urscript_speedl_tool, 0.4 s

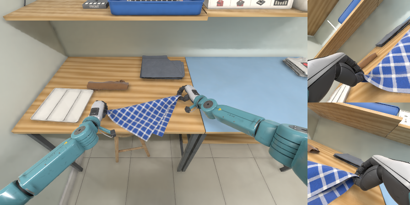R 143 555 537, -44 79 43, -1 -48 88, 1, tips 16 42 122, 21 56 123, 4 60 124. L -243 543 425, -6 82 56, 8 57 -82, 0, tips 15 -43 123, 21 -54 125, 4 -53 124. Base. Head 0 49. Camera 1373, 0 75 66, 100 0 0

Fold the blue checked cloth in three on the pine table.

speedl(in_tool([-0.006, -0.015, 0.017, -0.01, -0.01, 0.02]), a=5) # right
rq_move(255) # right
set_thumb([0.000, 0.000, 0.000]) # right
set_index([0.000, 0.000, 0.000]) # right
set_middle([0.000, 0.000, 0.000]) # right
speedl(in_tool([0.000, 0.000, 0.000, 0.00, 0.00, 0.00]), a=5) # left
rq_move(255) # left
set_thumb([0.000, 0.000, 0.000]) # left
set_index([0.000, 0.000, 0.000]) # left
set_middle([0.000, 0.000, 0.000]) # left
set_base([0.000, 0.000, 0.000])
set_head([0.00, 0.00])
